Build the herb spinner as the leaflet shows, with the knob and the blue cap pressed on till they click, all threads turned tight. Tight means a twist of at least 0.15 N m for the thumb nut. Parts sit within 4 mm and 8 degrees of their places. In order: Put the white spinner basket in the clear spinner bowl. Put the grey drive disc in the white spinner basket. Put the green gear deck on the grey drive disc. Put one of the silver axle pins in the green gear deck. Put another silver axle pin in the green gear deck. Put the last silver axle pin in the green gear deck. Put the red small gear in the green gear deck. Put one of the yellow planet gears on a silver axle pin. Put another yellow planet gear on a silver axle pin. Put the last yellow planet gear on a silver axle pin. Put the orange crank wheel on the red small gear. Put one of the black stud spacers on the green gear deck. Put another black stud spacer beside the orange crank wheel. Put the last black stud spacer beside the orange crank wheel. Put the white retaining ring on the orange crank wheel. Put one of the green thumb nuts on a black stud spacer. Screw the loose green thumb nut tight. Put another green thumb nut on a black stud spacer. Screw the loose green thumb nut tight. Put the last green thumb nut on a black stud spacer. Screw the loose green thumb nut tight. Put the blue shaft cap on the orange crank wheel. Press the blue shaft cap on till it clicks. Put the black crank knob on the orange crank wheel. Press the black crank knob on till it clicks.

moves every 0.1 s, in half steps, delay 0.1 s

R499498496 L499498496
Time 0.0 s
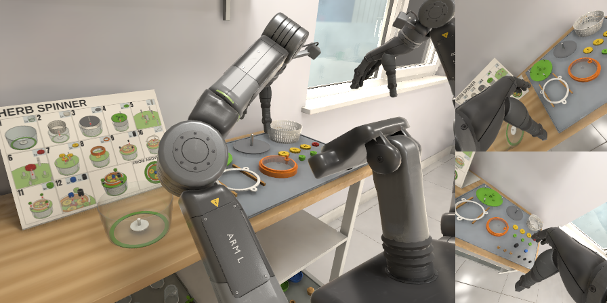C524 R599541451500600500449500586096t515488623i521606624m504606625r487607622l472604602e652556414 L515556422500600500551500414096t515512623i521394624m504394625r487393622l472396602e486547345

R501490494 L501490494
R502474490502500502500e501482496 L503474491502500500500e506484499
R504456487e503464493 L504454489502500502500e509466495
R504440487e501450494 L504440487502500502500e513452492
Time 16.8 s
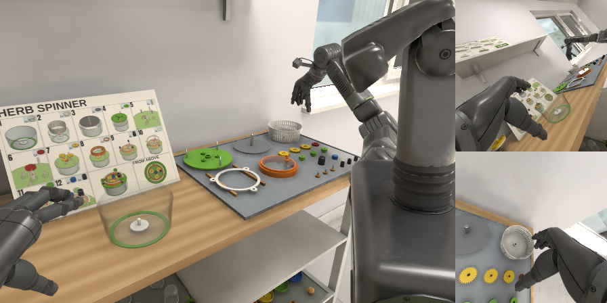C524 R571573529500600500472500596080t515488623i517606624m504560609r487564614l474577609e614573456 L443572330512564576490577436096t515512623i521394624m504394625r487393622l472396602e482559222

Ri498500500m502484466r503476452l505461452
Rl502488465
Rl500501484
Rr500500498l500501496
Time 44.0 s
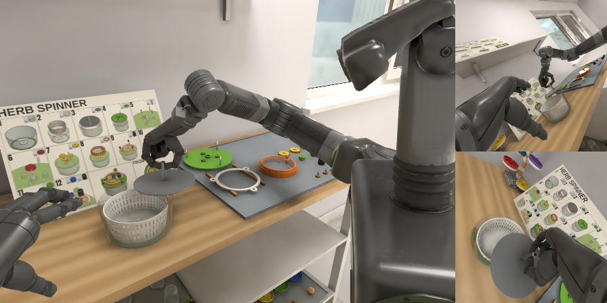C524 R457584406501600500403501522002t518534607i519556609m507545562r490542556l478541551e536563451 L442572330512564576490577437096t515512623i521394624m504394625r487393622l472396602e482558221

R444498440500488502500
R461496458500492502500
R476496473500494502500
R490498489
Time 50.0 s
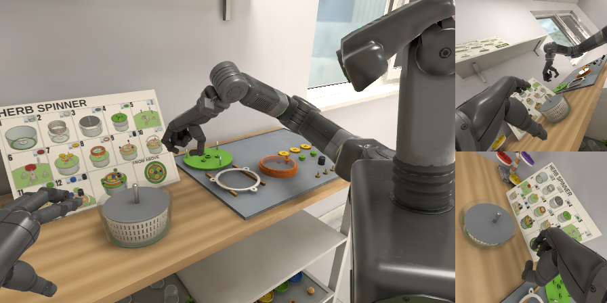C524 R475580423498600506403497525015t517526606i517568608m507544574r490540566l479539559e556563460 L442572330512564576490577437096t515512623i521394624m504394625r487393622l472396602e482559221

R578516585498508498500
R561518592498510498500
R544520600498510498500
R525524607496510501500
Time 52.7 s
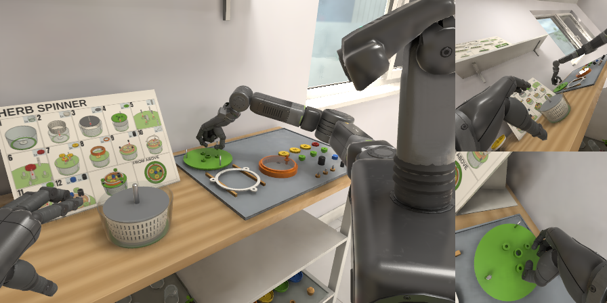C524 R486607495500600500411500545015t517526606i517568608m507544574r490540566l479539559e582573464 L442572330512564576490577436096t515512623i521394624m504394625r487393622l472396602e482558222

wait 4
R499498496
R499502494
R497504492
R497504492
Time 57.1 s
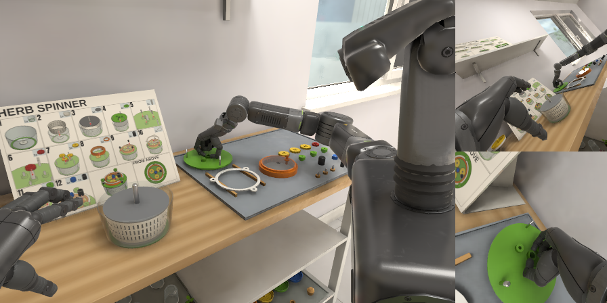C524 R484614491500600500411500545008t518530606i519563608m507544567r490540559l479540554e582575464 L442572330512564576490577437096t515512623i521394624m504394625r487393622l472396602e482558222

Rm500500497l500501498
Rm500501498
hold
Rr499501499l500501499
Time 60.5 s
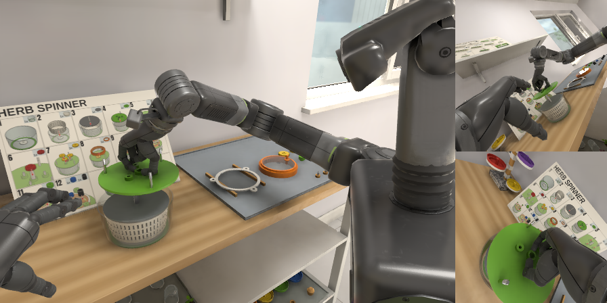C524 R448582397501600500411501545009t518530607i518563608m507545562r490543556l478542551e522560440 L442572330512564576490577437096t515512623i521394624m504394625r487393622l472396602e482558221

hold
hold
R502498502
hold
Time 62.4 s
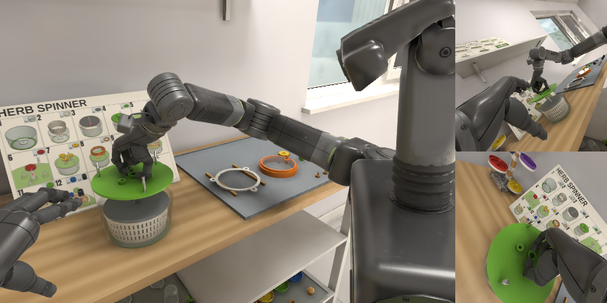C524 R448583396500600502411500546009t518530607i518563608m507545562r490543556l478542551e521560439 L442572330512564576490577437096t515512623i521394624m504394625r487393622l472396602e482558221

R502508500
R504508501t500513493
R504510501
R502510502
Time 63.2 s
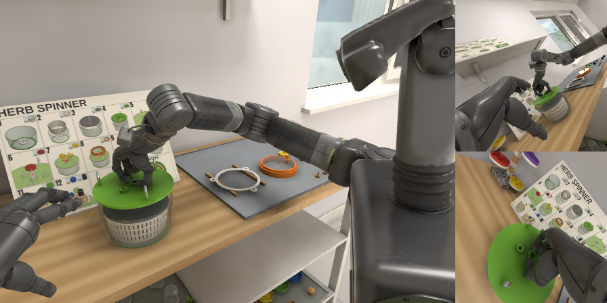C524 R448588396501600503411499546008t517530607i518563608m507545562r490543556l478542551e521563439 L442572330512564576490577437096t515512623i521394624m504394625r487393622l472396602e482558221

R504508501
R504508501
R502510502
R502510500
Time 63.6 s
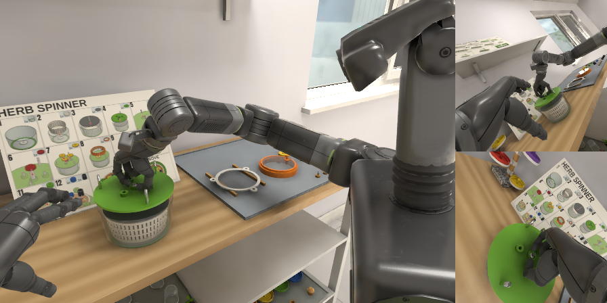C524 R448591396501600503411499546008t517530607i518563608m507545562r490543556l478542551e521564440 L442572330512564576490577437096t515512623i521394624m504394625r487393622l472396602e482558221

R502508500
R502508500
R502508502
R502508502
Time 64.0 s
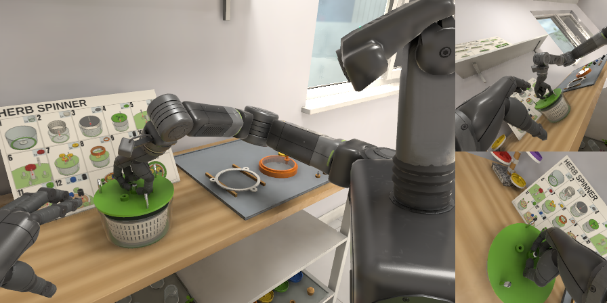C524 R448593396501600503411499546008t517530607i518563608m507545562r490543556l478542551e521565440 L442572330512564576490577437096t515512623i521394624m504394625r487393622l472396602e482558221

R502508502
R504508499
R504506499
hold
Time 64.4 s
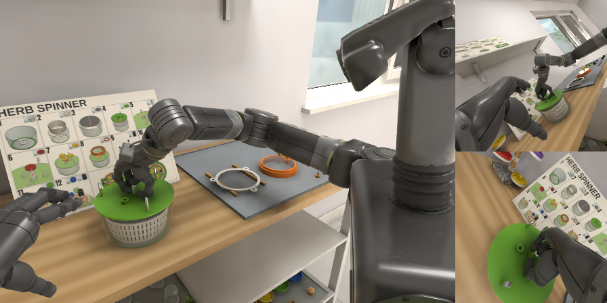C524 R448595396501600503411499546009t517530607i518563608m507545562r490543556l478542551e521567440 L442572330512564576490577437096t515512623i521394624m504394625r487393622l472396602e482558221

R502500502
R502496502
hold
hold
hold
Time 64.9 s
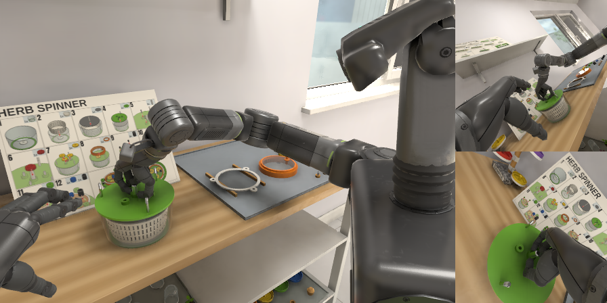C524 R448595396501600503411499546009t517530607i518563608m507545562r490543556l478542551e521567440 L442572330512564576490577437096t515512623i521394624m504394625r487393622l472396602e482558221

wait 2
Rt501507497i502492496
Rt500501500i500499500
Rt500499500i500501500
Rt500498500i500502500
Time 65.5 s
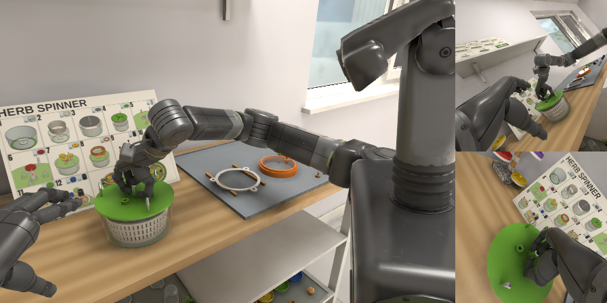C524 R448595396501600503411499546009t517530607i518563609m507545562r490543556l478542551e521567440 L442572330512564576490577437096t515512623i521394624m504394625r487393622l472396602e482558221

Rt500497500i500502500
R502496502t499497500i499503500
R502494502i499503500
R502490502t500499500m500499502r500499502l500499501
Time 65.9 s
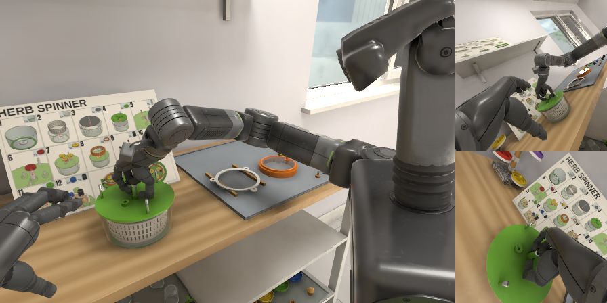C524 R448594396501600503411499546014t517527607i517566608m507545562r490543556l478542551e521566440 L442572330512564576490577437096t515512623i521394624m504394625r487393622l472396602e482558221

R502482500m500498506r500498504l500499504
R502468500m500499509r500497505l500499503
R502448502i500500499m500499507r500499506l501499505
R504436501m499500505
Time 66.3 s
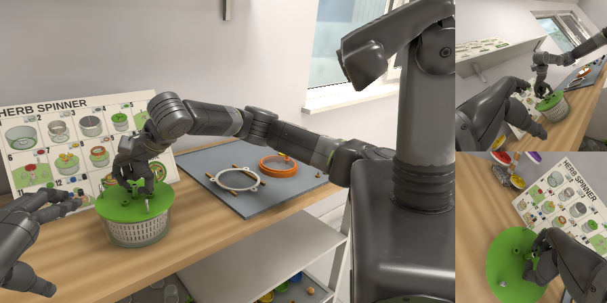C524 R447588395501600503411499546014t517526607i517567608m507543571r490540561l478540555e521563439 L442572330512564576490577437096t515512623i521394624m504394625r487393622l472396602e482558221

R504442501m499500503r500500504l500500503
R502456502l500500502
R502476502r500500502
hold
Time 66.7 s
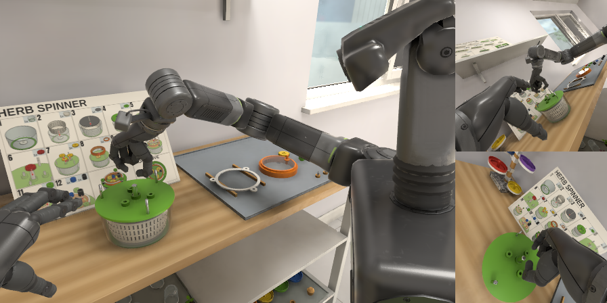C524 R448580395501600503411499546014t517526607i517568608m506543573r490540565l478540559e520559438 L442572330512564576490577437096t515512623i521394624m504394625r487393622l472396602e482558221

Rm500500501l501499501
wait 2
Rt501500501i500501503
Rt501494508i498509511
Rt501480516i497523516
Rt500469515i498530512
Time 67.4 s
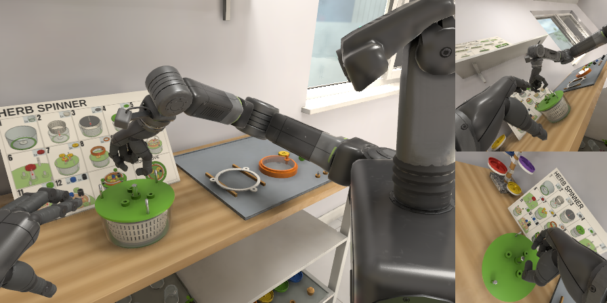C524 R448580395501600503411499546017t518525610i516571613m506543574r490540566l479539560e520559438 L442572330512564576490577437096t515512623i521394624m504394625r487393622l472396602e482558221

Rt498471507i500523504
Ri501513499
Rt498492498i501506499
hold
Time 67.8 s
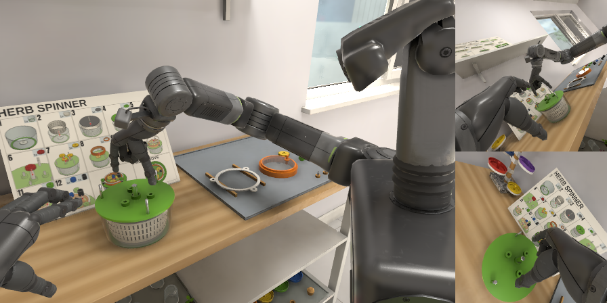C524 R448580395501600503411499546068t516490624i515604624m506543574r490540566l479539560e520559438 L442572330512564576490577437096t515512623i521394624m504394625r487393622l472396602e482558221

hold
hold
hold
R507494505t500504501i500499500
R518492509500498500500t500513502i500494502
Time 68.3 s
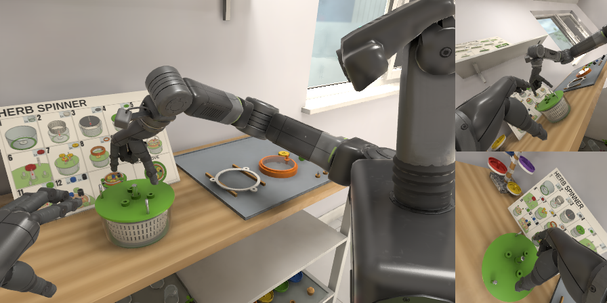C524 R448580396501600503411499546072t515488623i515606624m506543574r490540566l479539560e520559438 L442572330512564576490577437096t515512623i521394624m504394625r487393622l472396602e482558221

R551492526t500518502i500489502
R582494546500496500500i500485501e562504557
R602498559498494500500t500511500i500488500
R609498560498494500500t500511499i500491499
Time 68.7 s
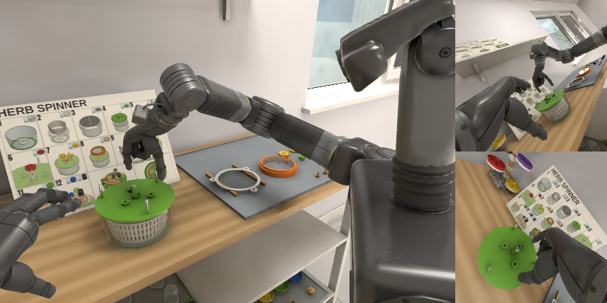C524 R459579402500600503410499544046t515506625i515591626m506543574r490540566l479539560e531560448 L442572330512564576490577437096t515512623i521394624m504394625r487393622l472396602e482559221

R608502556500494498500t500513500i500489500
R606504556500494498500t500512500i500488500
R604508557t500510500i500488500
R604512557498496498500t500504500i500492500
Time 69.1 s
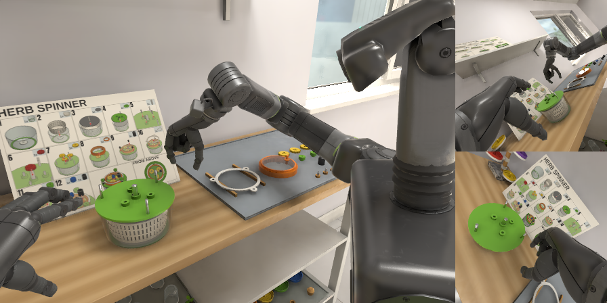C524 R477579412500600503409499541027t515519625i515579625m506543574r490540566l479539560e546563456 L442572330512564576490577437096t515512623i521394624m504394625r487393622l472396602e482559221

R606516558500494498500t500504499i500493499m500500499r500500499l500500499e639516537
R604518557500494500500t500499500i500498500m500501500r500499500l500501500
R604518555500494500500t500501500i500498500r500500501
R602518555498494498500t501510498i501489498m500500499r500500499l500500499
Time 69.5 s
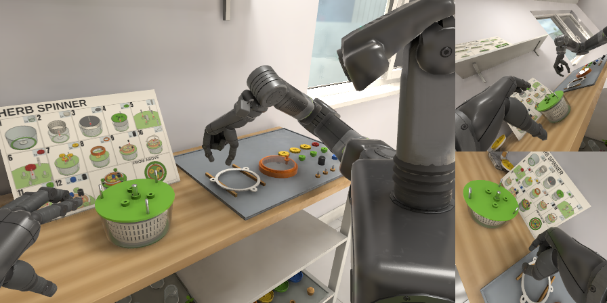C524 R498583423500600502407499538017t515524624i516570625m506543574r490540566l479539559e573566463 L442572330512564576490577437096t515512623i521394624m504394625r487393622l472396602e482558221

R602518557498494498500t500501500i500499500m500500501r500501500l500499500
R604518555t500504499i500497499m501500500
R606520554500496500500t499497501i499503501m500500501r500500501l500500501
R604520555500494500500e657506419
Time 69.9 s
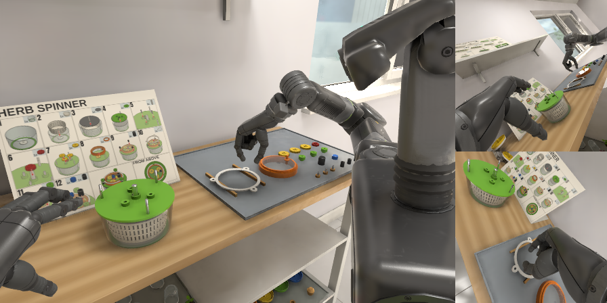C524 R521587435500600501406500534011t515528623i516566624m506543574r490541566l479539559e616568455 L442572330512564576490577437096t515512623i521394624m504394625r487393622l472396602e482558222

R602520555e640514409
R602520557500496500500t500499500e619524405
R604520557500494500500e598530404
R604520557498494500500
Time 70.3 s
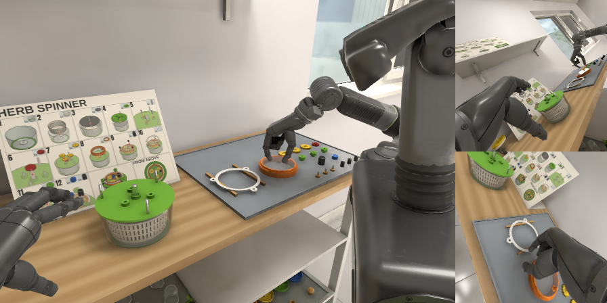C524 R539591445500600501405500531014t515526624i515568625m506543574r490540566l478539560e636571441 L443572330512564576490577437096t515512623i521394624m504394625r487393622l472396602e482558222

R602520555500494498500
R600520555500494498500
R597520554e531532440
R591522551500496500500
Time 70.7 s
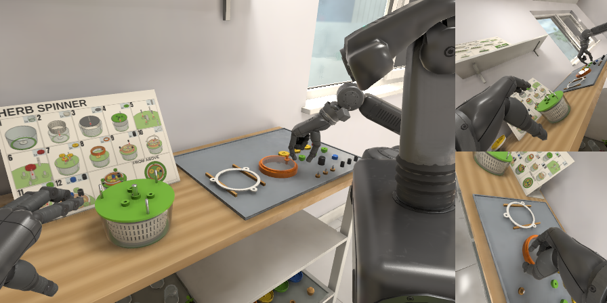C524 R560595456500600500404500527014t515526624i515568625m506543574r490540566l478539560e650577423 L443572330512564576490577437096t515512623i521394624m504394625r487393622l472396602e482558222

R569524540
R542524524500496498500
R520522511
R509520505
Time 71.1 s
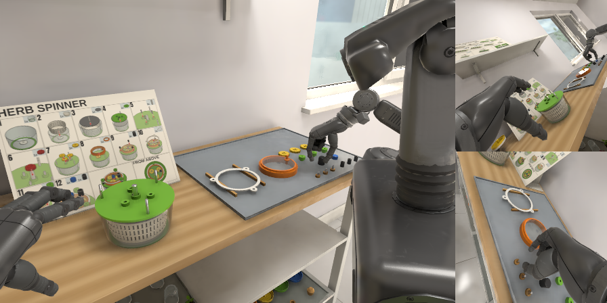C524 R575600464499600500403499525015t515526624i515568625m506543574r490540566l478539560e653582415 L443572330512564576489577437096t515512623i521394624m504394625r487393622l472396602e482558222

R502518502
R500516500
hold
R498502500
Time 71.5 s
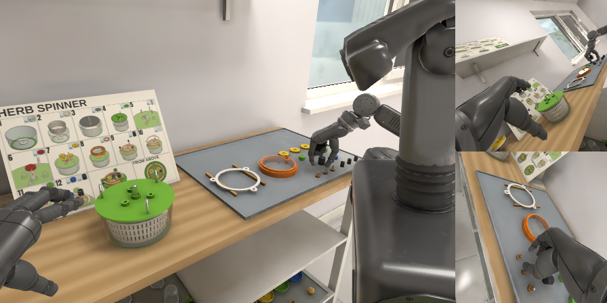C524 R576605465500600500403500524015t515526624i515568625m506543574r490540566l478539560e654583414 L443572330512564576489577437096t515512623i521394624m504394625r487393622l472396602e482558222

hold
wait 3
R496500499
hold
hold
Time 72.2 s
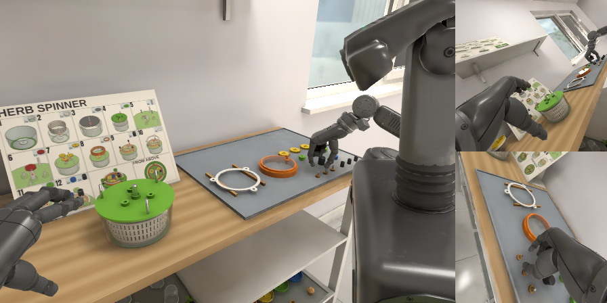C524 R576605465500600500403500524015t515526624i515568625m506543574r490540566l478539560e654583414 L443572330512564576489577437096t515512623i521394624m504394625r487393622l472396602e482558222

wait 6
R497504496t500503500i500496500
R495512493t500504500i500495500
R494518489t500504500i500495500
R495520491t500504500i500495500
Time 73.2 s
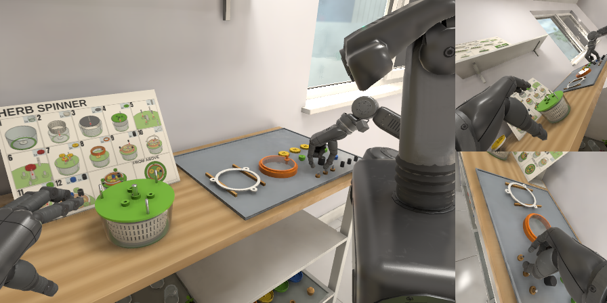C524 R575606464500600500403500524011t515528624i515565626m506543574r490540566l478539560e654583413 L443572330512564576490577437096t515512623i521394624m504394625r487393622l472396602e482558222

R497518494t500503500i500495500
R498514498t500503500i501495500
Rt500504500i501494500
Rt500504500i501495500
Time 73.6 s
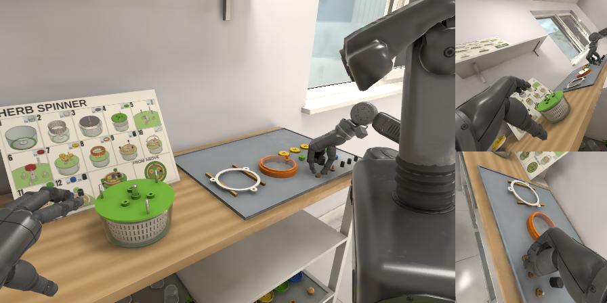C524 R575610463500600500403500524004t515532624i516559626m506543574r490540566l478539560e654584412 L443572330512564576489577437096t515512623i521394624m504394625r487393622l472396602e482558222

Rt500504500i500494500
Rt500504500i500495499
Rt500501500i500497499
R500500498t500504499i501495498m500500498r500500498l501500498
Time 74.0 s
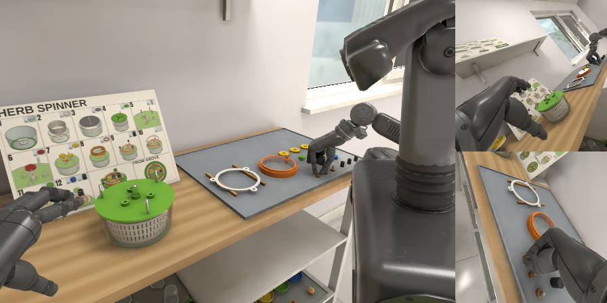C524 R575610463500600500403500524000t515535625i516553626m506543574r490540566l478539560e654584412 L443572330512564576490577437096t515512623i521394624m504394625r487393622l472396602e482558222

Ri500498499m500500497r500500497l501500497
Rm500500497r500500497
R500500500t501505498m500500497r500500497l500501498
hold
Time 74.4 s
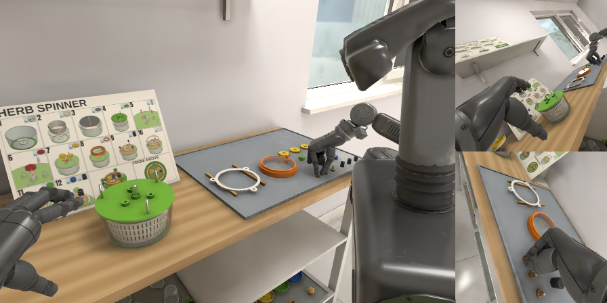C524 R575611463500600500403500524000t515534625i517551625m506543571r490540563l479539557e654585411 L443572330512564576490577437096t515512623i521394624m504394625r487393622l472396602e482558222

hold
Rm500500498r500501499l500500499
hold
R500492500
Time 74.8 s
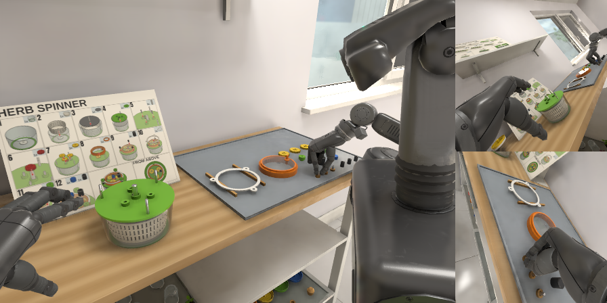C524 R575611463500600500403500524000t515534624i517551625m506543569r490541561l479540556e654585412 L443572330512564576490577437096t515512623i521394624m504394625r487393622l472396602e482558222

R500478500e495500509
R496464499
R489454496
R478456489
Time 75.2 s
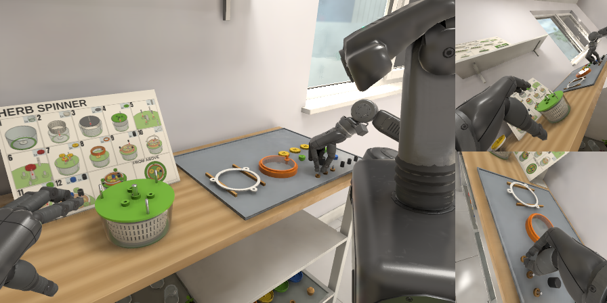C524 R575607463500600500403500524000t515534624i517551625m506543568r490541561l479540555e654584413 L443572330512564576490577437096t515512623i521394624m504394625r487393622l472396602e482559222

R465462481500498500500
R441470473500496500500
R418474464500496500500
R402476457500494500500e460476571
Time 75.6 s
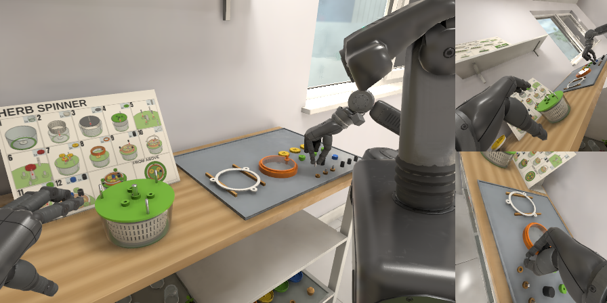C524 R568599459500600500403500523000t515534624i517551625m506543568r490541561l479540555e652580418 L443572330512564576489577437096t515512623i521394624m504394625r487393622l472396602e482559222

R395476452500494500500e450476581
R395476450500494500500e435474587
R395476452500494500500
R398476453500494502500
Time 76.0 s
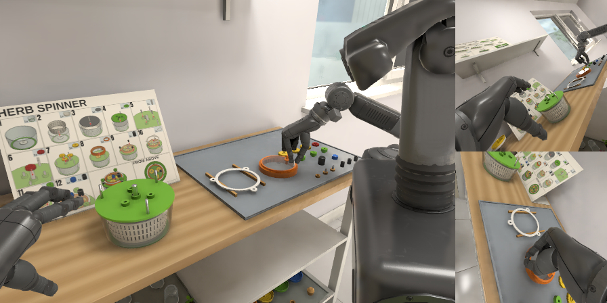C524 R545594449501600500402501519000t515534624i517551625m506543568r490541561l479540555e638573439 L443572330512564576490577437096t515512623i521394624m504394625r487393622l472396602e482558222

R397476451500494502500
R397476451500494502500
R397476451
R397476451500496500500
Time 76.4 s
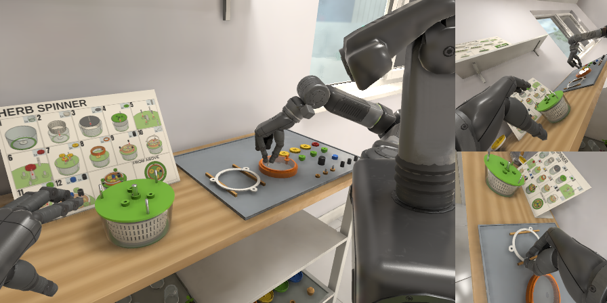C524 R524590440500600500401500514000t515534624i517551625m506543568r490541561l479540555e616569455 L443572330512564576490577436096t515512623i521394624m504394625r487393622l472396602e482558222

R397476449500494500500
R397476451500494500500
R399474451500494502500
R399474451500494502500e366488509
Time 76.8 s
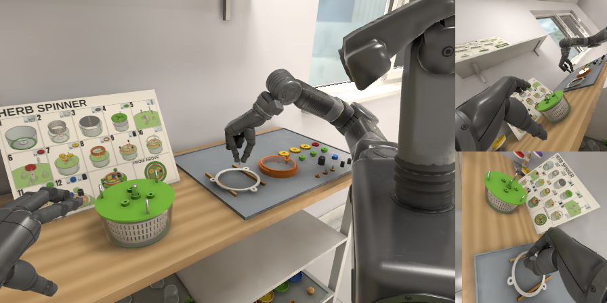C524 R503585430501600500401501511000t515534624i517551625m506543568r490541561l479540555e586568463 L442572330512564576490576436096t515512623i521394624m504394625r487393622l472396602e482558222

R399476449500494502500e372484498
R399478451500494502500e377484487
R399480451500494502500e383482478
R399482451500494500500
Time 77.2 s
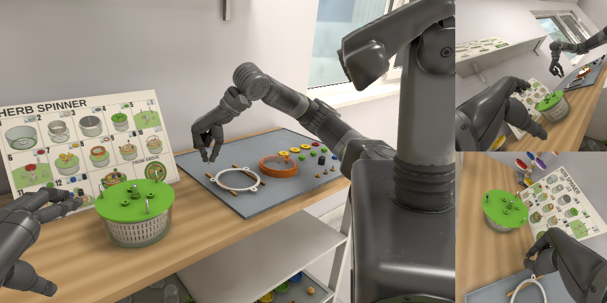C524 R485581422500600500400500507000t515534624i517551625m506543568r490541561l479540555e567566463 L442572330512564576490577436096t515512623i521394624m504394625r487393622l472396602e482558222

R399484449500494502500
R399490451500494502500
R398494453500494502500
R402498455
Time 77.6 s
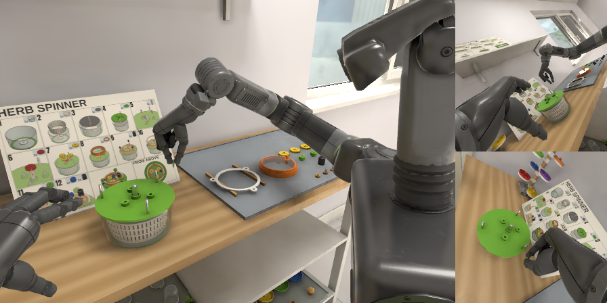C524 R461578411501600500400501503000t515534624i517551625m506543568r490541561l479540555e540562453 L442572330512564576490577436096t515512623i521394624m504394625r487393622l472396602e482558221

R415502459500496502500
R437508469500496502500
R461514482
R480518491
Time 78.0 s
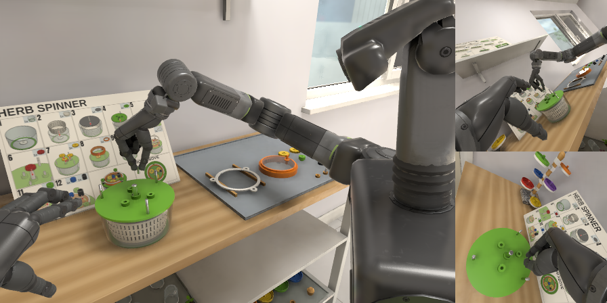C524 R444580403501600500400501500000t515534624i517551625m506543568r490541561l479540555e528562445 L442572330512564576490577437096t515512623i521394624m504394625r487393622l472396602e482558221

R491520497
R498520498
R500518500e503506504
R502514502
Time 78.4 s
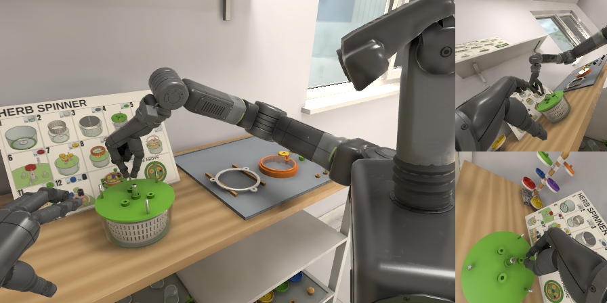C524 R442584402500600500400500500000t515534624i517551625m506543568r490541561l479540555e527564445 L442572330512564576490577437096t515512623i521394624m504394625r487393622l472396602e482558221

hold
hold
hold
hold
hold
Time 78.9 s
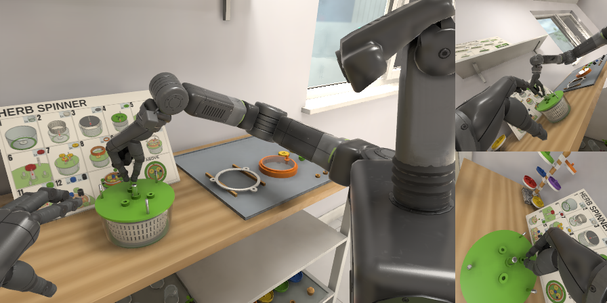C524 R442585402500600500400500500000t515534624i517551625m506543568r490541561l479540555e528564445 L442572330512564576490577437096t515512623i521394624m504394625r487393622l472396602e482559221

hold
R506498501
hold
hold
R502498502
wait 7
R502500502500498502500
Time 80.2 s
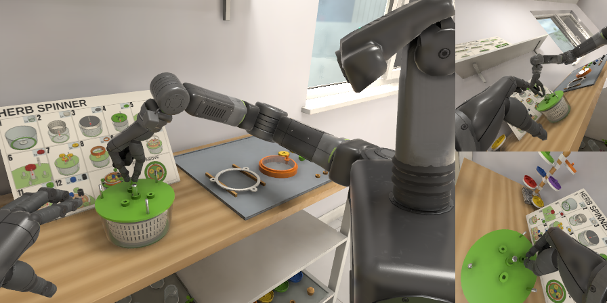C524 R442586402500600500400500500000t515534624i517551625m506543568r490541561l479540555e528564446 L442572330512564576490577437096t515512623i521394624m504394625r487393622l472396602e482559221

R500504502499498506500
R500506502499500508500
R500506502
R502506500
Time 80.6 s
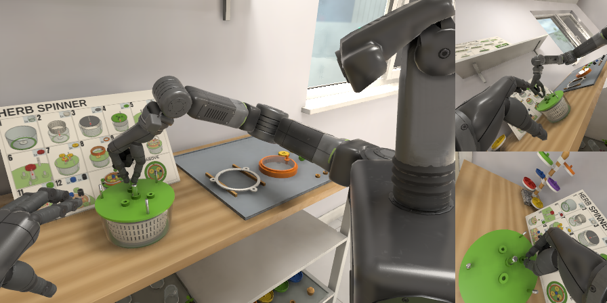C524 R442587403496600500400496499000t515534624i517551625m506543568r490541561l479540555e529565446 L442572330512564576490577437096t515512623i521394624m504394625r487393622l472396602e482559221

R502506500
R502504500
R502502502
R502502502
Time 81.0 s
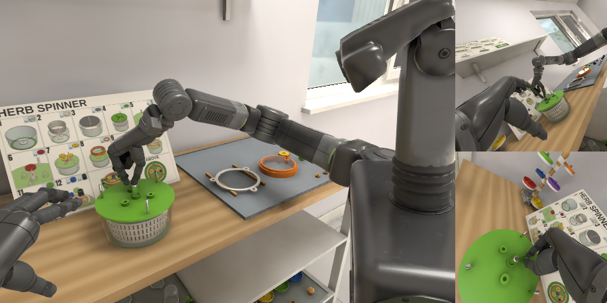C524 R442588402496600500400496499000t515534624i517551625m506543568r490541561l479540555e529566447 L442572330512564576490577437096t515512623i521394624m504394625r487393622l472396602e482559221

R502502502
R502502500
R502504500
R502504500
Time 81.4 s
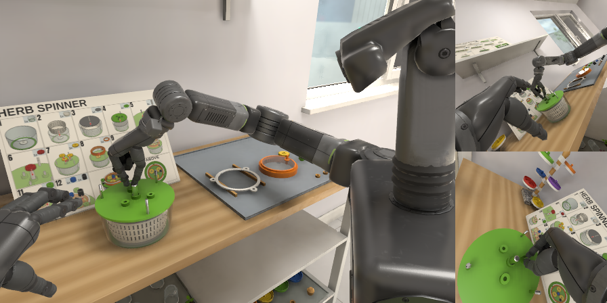C524 R442589402496600500400496499000t515534624i517551625m506543568r490541561l479540555e529567447 L442572330512564576490577437096t515512623i521394624m504394625r487393622l472396602e482559221

R504506501
R504504501
R502498502
hold
